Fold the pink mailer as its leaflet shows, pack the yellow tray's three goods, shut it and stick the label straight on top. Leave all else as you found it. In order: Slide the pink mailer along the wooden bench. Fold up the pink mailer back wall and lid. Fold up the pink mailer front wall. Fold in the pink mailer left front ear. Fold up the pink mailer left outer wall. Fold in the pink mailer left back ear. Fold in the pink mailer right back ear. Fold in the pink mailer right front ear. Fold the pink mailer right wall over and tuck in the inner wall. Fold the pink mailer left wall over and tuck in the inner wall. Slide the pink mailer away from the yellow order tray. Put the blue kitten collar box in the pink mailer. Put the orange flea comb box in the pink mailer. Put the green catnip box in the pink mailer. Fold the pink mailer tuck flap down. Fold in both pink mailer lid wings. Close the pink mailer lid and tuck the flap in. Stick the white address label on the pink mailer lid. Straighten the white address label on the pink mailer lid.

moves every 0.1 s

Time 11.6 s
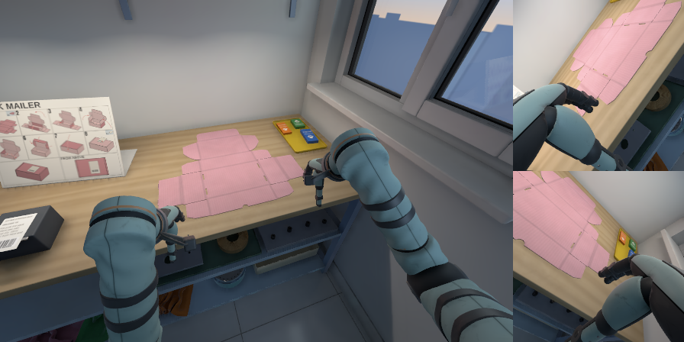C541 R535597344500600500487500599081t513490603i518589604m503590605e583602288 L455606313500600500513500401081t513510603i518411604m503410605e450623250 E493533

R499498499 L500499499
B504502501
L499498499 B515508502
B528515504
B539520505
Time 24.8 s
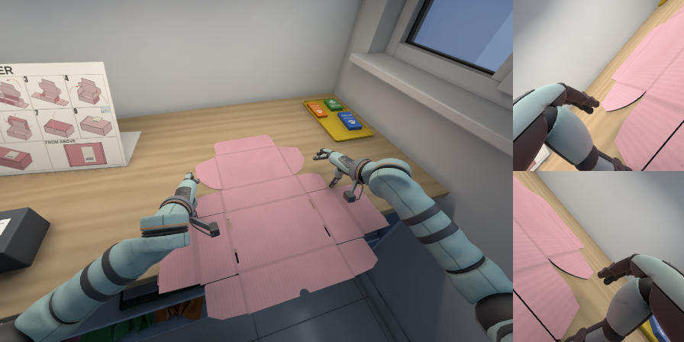C546 R552614360481591537458458581081t513491602i518587605m503587605e606601263 L460614332495591541511542410081t513510603i518413605m503413605e407609252 E493533

R498499512t508505501 L500500511t509497500 B488503498
R499499512t505504501 L500499512501499500500t508496500 B487503498
R498499513t501504500 L500499513t506496501 B486503498
R499499515501500500500t502502500 L501500514t503497501e502494510 B486504498
R498499516t501502500 L500500515501499499500e502493510 B485504498
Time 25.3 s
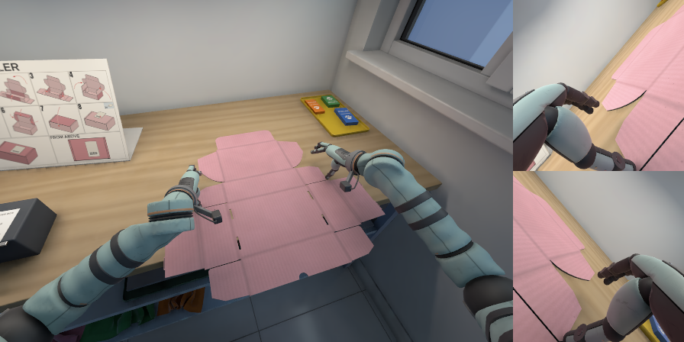C546 R551614368481591537458458580080t515495603i518587605m503587605e603599269 L460614339494591541511542410081t517506603i518413605m503413605e408606256 E493533

R498498516t499501500 L499500515t498498500e503494509 B485504498
R499498515t498502500 L499500514501499500500t500498500e503494509 B485504498
R499499515500500500500t502501500 L499500514t498498500 B486503498
R499499514 L499500514t501499500 B486503498
R499499513t502500500 L500500513t498498500 B487503498
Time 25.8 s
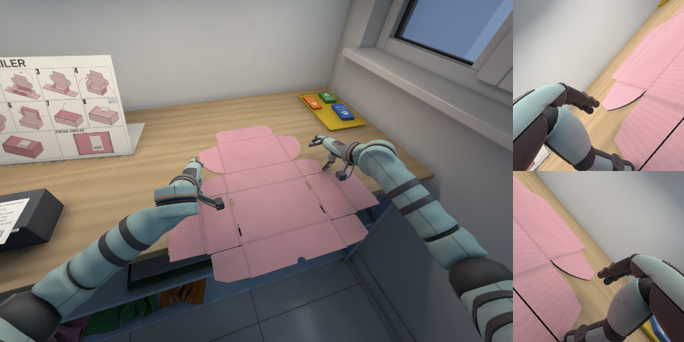C546 R551614377481591537457458580079t515496603i518587605m503587605e598596276 L460614347494591541512542410081t515506603i518413605m503413605e409603261 E493533

R499498512t500501500 L499500511t501498500 B488503498
R499498511501499500500t498500500 L499500511501499500500t499499500 B489503499
R499499508t502500500 L499500509t501499500 B491502499
R499499507t502500500 L499499507t501499500 B493502499
R499499505 L500499505t499499500 B494502499
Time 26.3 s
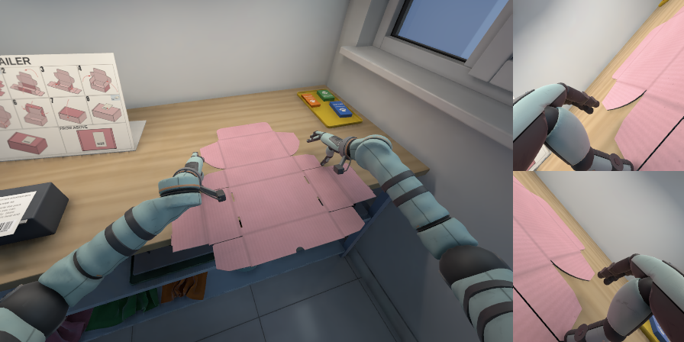C546 R551614382480591537457458580079t515496603i518587605m503587605e595594280 L459614353494591541513542410080t515505603i518413605m503413605e411602264 E493533

R499498503t501500500 L499500503t498499500
Rt500500501 Lt502499500 B499500500
Rt498500500 Lt501500500
Rt502500500 L500499500
hold
Rt502500500 Lt498499500
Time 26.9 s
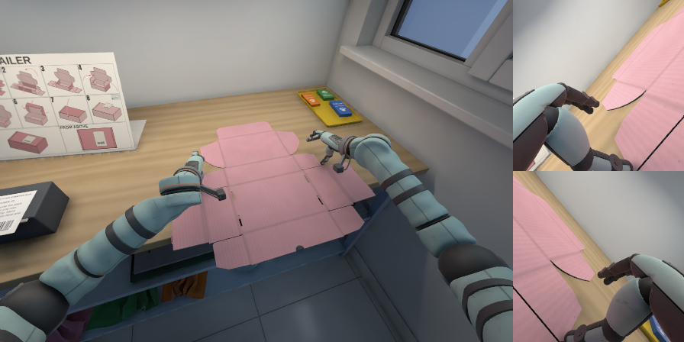C546 R551614383480591537457458580079t515496603i518587605m503587605e595594281 L459614353494591542513542410079t515505603i518413605m503413605e411601264 E493533

R499499499 Lt502499501
hold
Rt499500500
Rt501500500 Lt501500500
Rt502500500 Lt498499500
R500498499t500502501i500497501m500497500 L499498499500500500500t500498502i500501500m500502500
R501492498t501502501 L498493497t496499501i500502500m500503500
R503485496t500505502i500499500m500498500 L495487495t499499501i500501500m500502500
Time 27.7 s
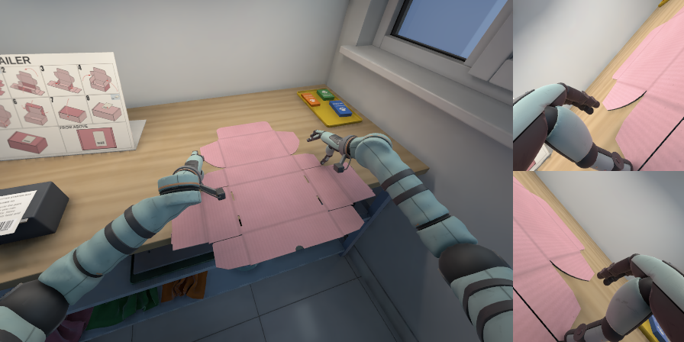C546 R551614383480591537457458580077t515497604i518586605m503586605e595593280 L459614353494591541513542410078t514504604i518414605m503414605e411601264 E493533

R494486482496501498500t498508501i500495500m500494500 L491486494498502495500t499500500i500502500
R482493464492503496500t498509500i500491499m500489500 L488488495495504488500t501493501i500506501m500503500
R475496456490505496500i500493499m500488500 L486488496494505485500t500498500i500505500m500504500
R474498455489505496500t499502499m500495500 L486489497494505484500t500497499i500505500m500505500
R474498455488505495500t499502500i500501499m500499500 L487490498494505484500t500499499i500503500m500505500
